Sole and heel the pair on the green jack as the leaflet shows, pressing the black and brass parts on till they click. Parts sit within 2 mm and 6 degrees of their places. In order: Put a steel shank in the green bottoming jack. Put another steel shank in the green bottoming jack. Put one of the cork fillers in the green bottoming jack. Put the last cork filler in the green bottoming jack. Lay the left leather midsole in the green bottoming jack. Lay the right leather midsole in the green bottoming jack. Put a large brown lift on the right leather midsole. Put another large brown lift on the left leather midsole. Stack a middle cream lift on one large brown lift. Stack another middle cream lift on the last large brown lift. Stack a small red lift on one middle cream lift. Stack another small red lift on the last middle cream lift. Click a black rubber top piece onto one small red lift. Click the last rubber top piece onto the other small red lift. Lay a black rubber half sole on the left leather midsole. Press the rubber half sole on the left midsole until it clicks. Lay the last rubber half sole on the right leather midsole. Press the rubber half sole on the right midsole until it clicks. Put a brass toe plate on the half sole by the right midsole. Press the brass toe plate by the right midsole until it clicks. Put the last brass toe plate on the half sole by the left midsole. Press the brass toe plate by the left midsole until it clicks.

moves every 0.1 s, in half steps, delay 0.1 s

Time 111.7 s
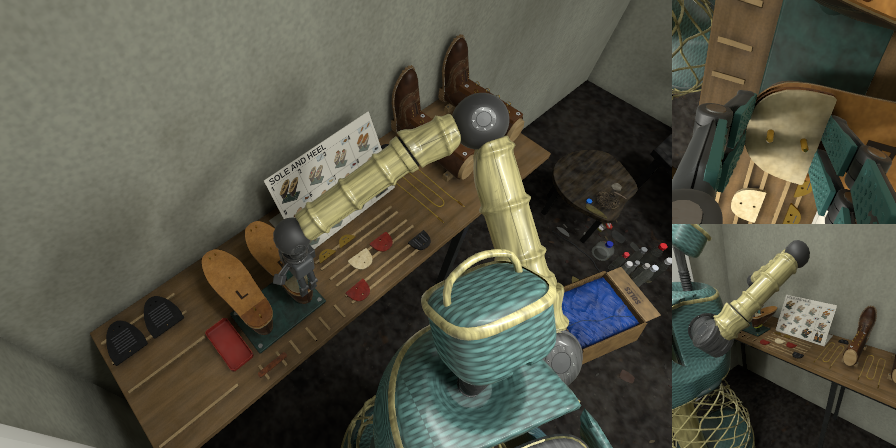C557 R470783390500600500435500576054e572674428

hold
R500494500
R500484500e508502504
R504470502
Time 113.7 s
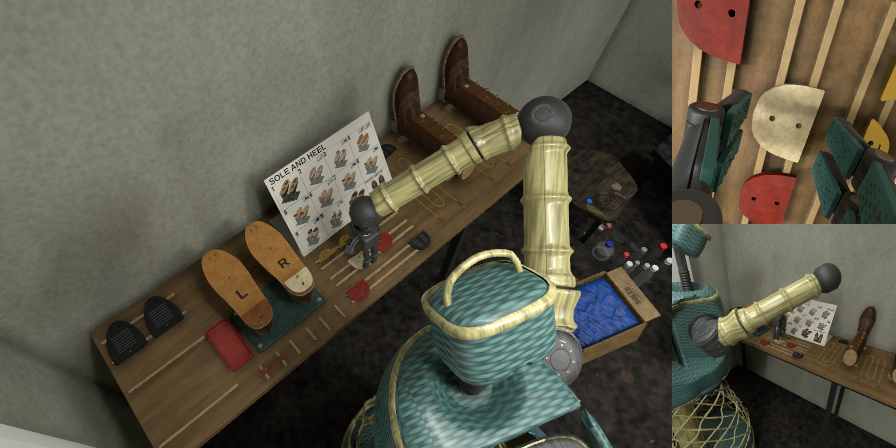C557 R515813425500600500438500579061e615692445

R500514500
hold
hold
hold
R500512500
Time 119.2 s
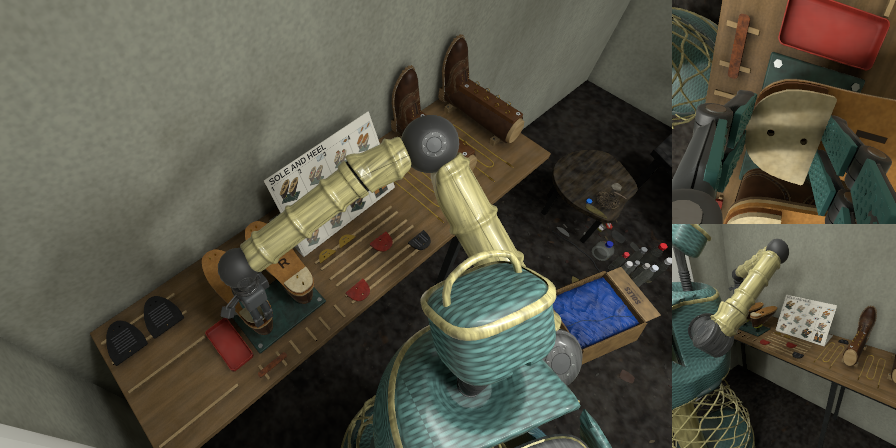C557 R443777367500600500436500576054e544674412

R500510500
R500512500
R500518500e494512506
R500522500
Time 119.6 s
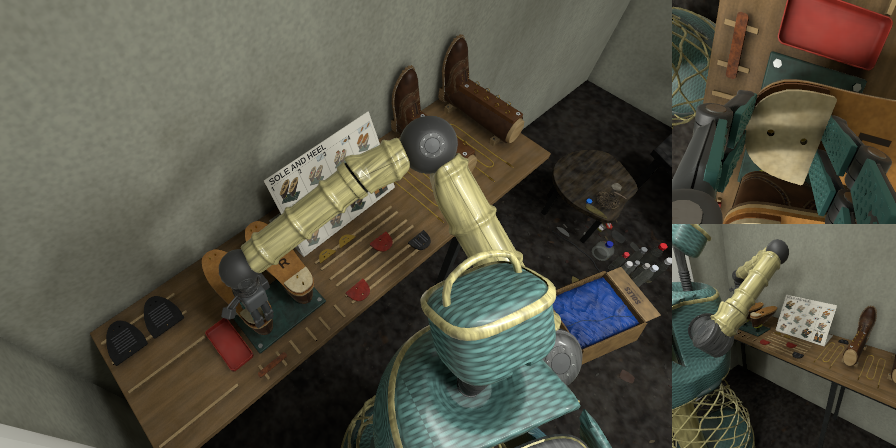C557 R443780367500600500435500576054e543675413

R500518500
R500510500
hold
hold
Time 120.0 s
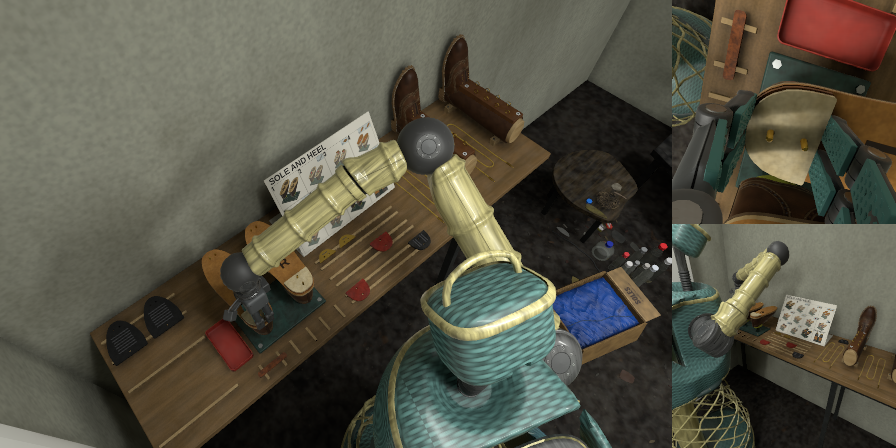C557 R443783367500600500436500576054e542676413

R500502500500500500510
R500500500500500500507
hold
R500496500
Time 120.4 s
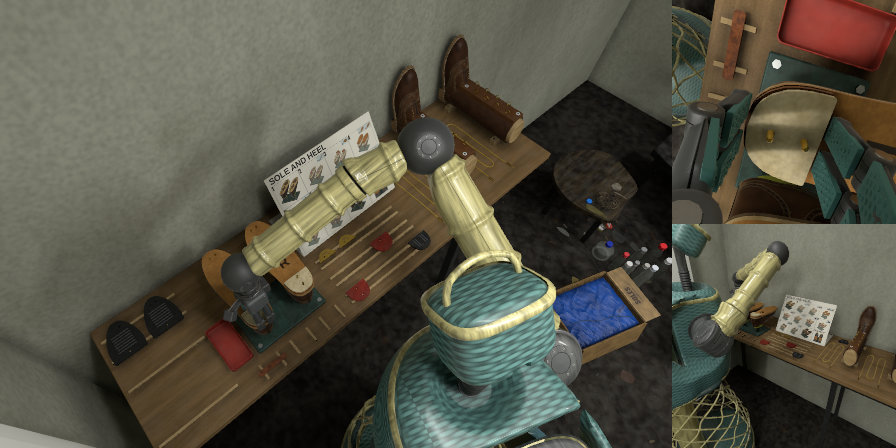C557 R443783367500600500436500576061e542676413

R502484500
R506470500500500500497
R528458499
R556454500500498500500e555472514
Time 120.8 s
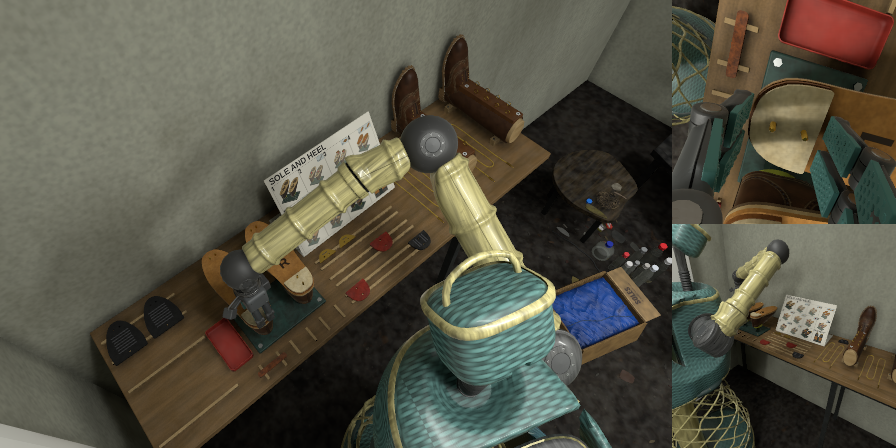C557 R445777367500600500436500576058e546673413

R584464502e575470523
R602482508e585472524
R610494507e589474524
R610502509500498498500e589480524
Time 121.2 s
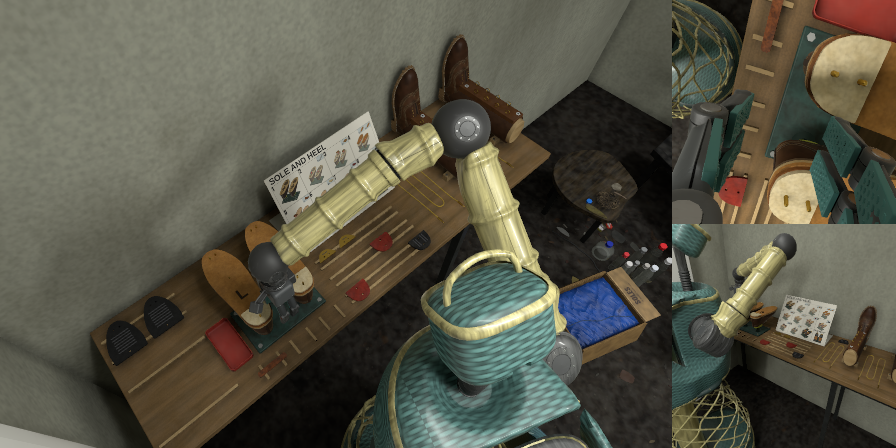C557 R466772368499600500435499576058e564666418

R607516518e585488526
R601530526e581498529
R592544536e573510533
R582556545
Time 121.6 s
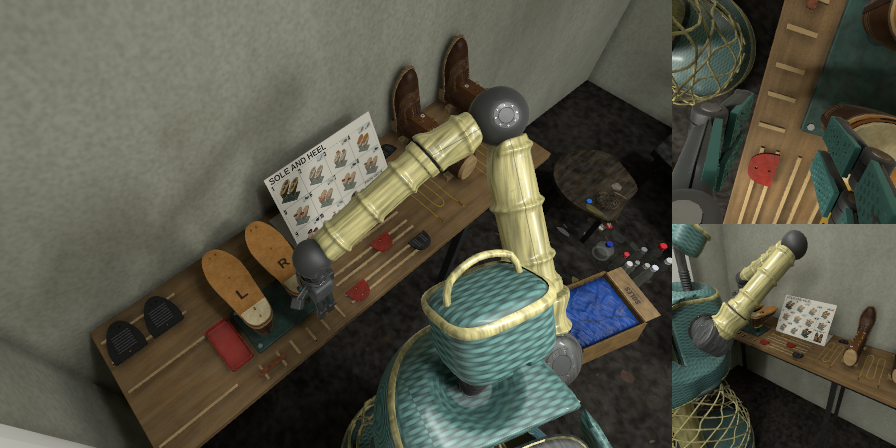C557 R485777372499600500434499575058e578665422

R570564553
R563568559500498498500e548530536
R557570562e546538538
R553572564e544538536
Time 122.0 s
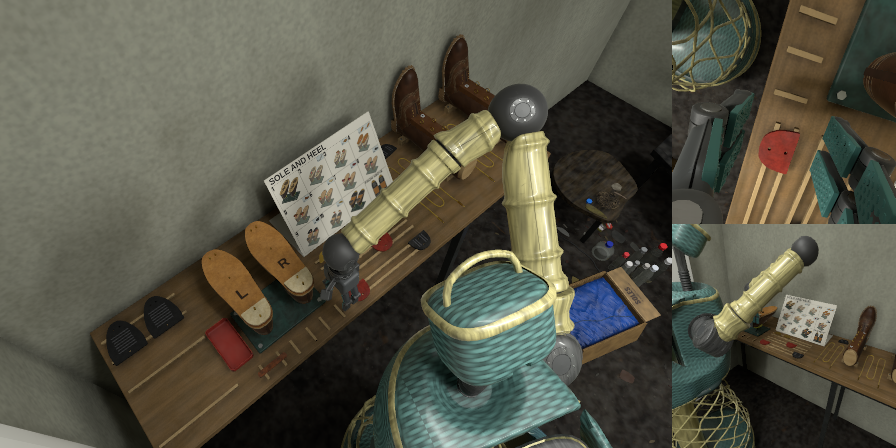C557 R502793386500600499434500575058e593672432

R551572560e537538532
R544570554e531536529
R532566541e513532523
R519560525e497528518
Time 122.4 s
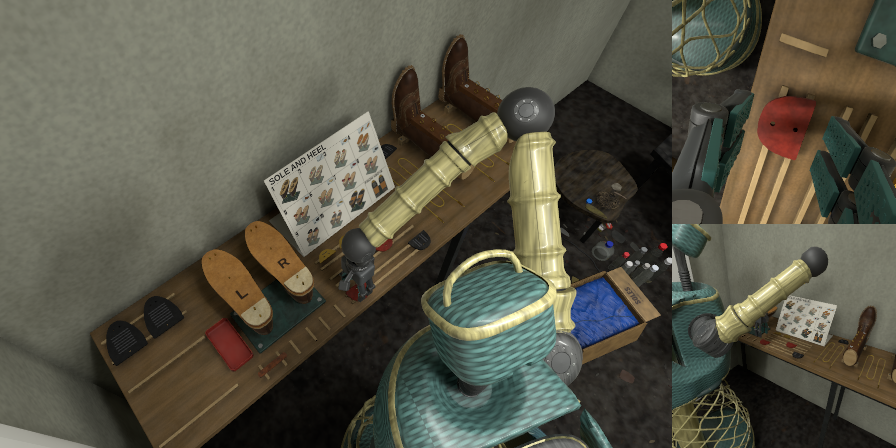C557 R511808397500600499434501575058e600681438

R508544512
R502528504
R500512500
hold
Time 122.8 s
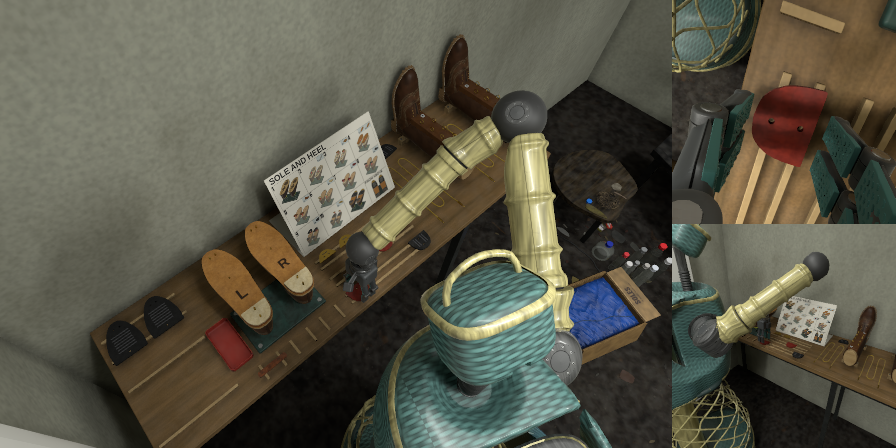C557 R512815399500600499434501575058e598683440

hold
hold
hold
R500512500
R500522500
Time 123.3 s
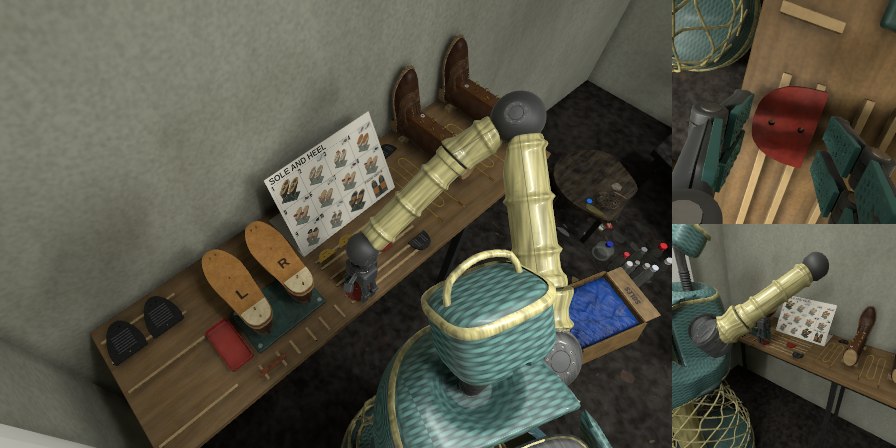C557 R512815399500600500434500575058e597683440

R500524500
R500518500
hold
R500502500
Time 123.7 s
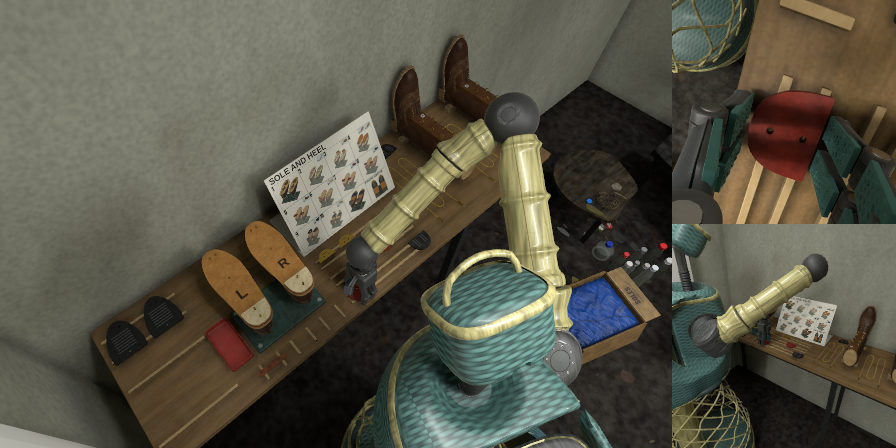C557 R512820399500600500434501575058e594686441

R500500500500500500486e504506504
hold
R500500500
hold
